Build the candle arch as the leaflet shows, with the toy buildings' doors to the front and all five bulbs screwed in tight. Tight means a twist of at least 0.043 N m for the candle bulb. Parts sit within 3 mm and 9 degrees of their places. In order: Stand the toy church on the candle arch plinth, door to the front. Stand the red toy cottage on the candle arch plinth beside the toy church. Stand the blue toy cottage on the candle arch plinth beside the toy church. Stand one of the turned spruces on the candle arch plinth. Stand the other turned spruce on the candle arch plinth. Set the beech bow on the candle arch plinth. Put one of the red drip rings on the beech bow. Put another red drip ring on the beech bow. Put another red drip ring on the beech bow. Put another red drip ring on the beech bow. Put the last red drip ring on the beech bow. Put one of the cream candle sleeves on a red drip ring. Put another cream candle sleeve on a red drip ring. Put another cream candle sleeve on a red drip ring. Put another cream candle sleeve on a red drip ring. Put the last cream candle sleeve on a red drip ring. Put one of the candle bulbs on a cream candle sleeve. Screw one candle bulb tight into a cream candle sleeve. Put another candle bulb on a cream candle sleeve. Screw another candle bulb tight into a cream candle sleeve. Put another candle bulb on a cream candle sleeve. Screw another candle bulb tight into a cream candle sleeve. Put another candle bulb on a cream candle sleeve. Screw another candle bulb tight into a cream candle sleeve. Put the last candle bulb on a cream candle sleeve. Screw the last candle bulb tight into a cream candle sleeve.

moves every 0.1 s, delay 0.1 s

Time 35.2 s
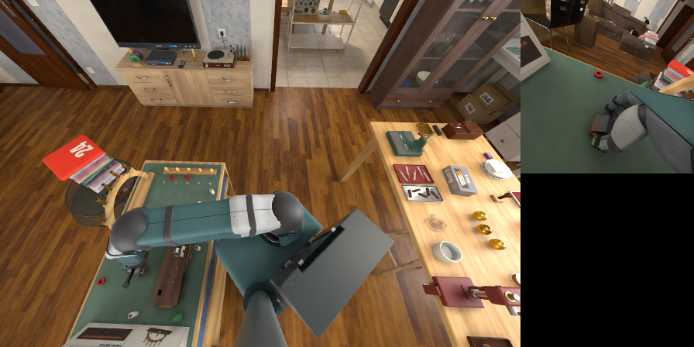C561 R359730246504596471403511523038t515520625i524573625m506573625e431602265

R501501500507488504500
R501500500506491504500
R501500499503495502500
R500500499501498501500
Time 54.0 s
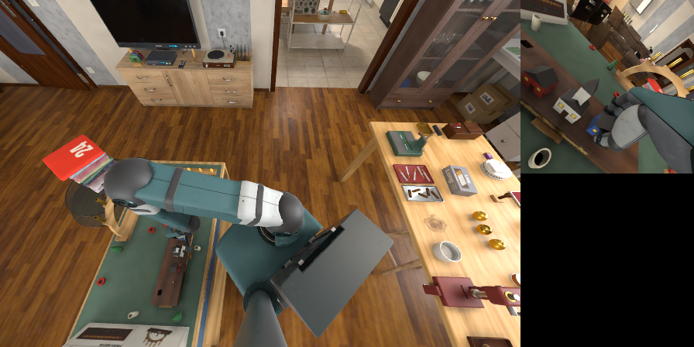C561 R405721283500600503400500505025t515527624i524567625m506567625e436580284

R501500499501498502500
R501501498501498501500
R501503499t502512497
R500505500
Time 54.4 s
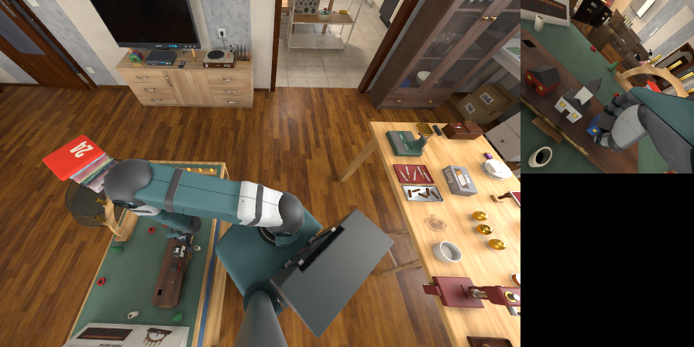C561 R405721283499600504400499503025t515527624i524567625m506567625e436580284

R500505500
R500505500
R500505500
R500504500
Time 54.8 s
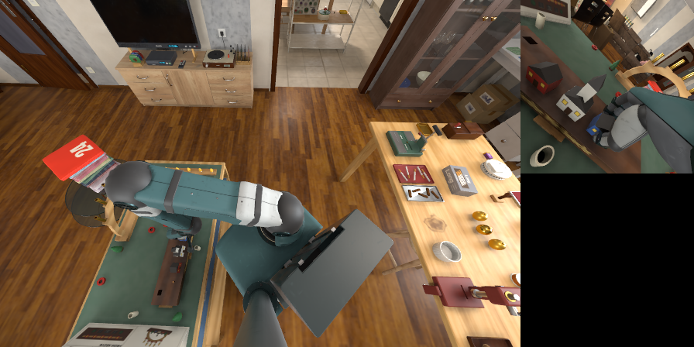C561 R405723283499600504400499503025t515527624i524567625m506567625e435582284

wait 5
Rt500506499i500497500m500497499
Rt500499500i500499500m500499500
Rt500498500i500502500m500502500
Rt500496500i500504500m500504500
